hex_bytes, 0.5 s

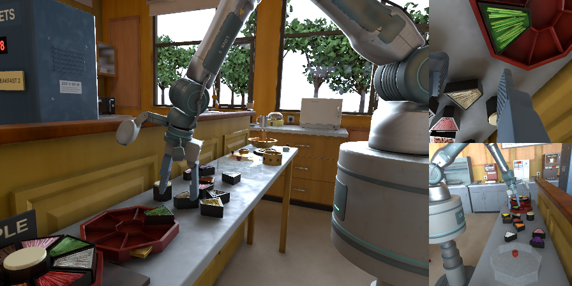R -121 226 660, -25 95 16, -96 -26 8, 68. Base. Camera 309, 0 15 99, 100 -3 0

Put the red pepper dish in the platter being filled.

56D70E8187BB8D3C9B3FE800800800
